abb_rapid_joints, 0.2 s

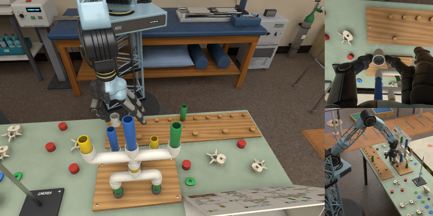R joints 35 39 14 108 -17 34 -77, 643 -255 904, 0 -1 -100, 39 92 0, 28, tips 0 -27 176, 30 100 174, 0 24 178, -30 103 173. Torso joints 536. Base. Camera 1156 -356 1421, -63 37 -69, 49 87 2
MoveAbsJ [34.8,39.2,14.5,108.1,-16.7,34.4,-76.9], vmax, fine, tool0;
g_MoveTo 28.0;
Set_thumb [0.0,-27.1,175.5];
Set_index [30.3,100.4,173.8];
Set_middle [0.0,24.3,177.9];
Set_ring [-30.3,103.1,172.8];
Set_torso [536.0];
Set_base [0.0,0.0,0.0];

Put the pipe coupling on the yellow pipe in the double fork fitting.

MoveAbsJ [32.4,39.5,15.5,102.7,-16.3,39.3,-75.0], vmax, fine, tool0;
g_MoveTo 13.6;
Set_thumb [0.0,-17.8,172.3];
Set_index [30.3,95.6,175.8];
Set_middle [0.0,8.9,172.5];
Set_ring [-30.3,99.9,174.4];
Set_torso [536.8];
Set_base [0.2,0.0,0.0];
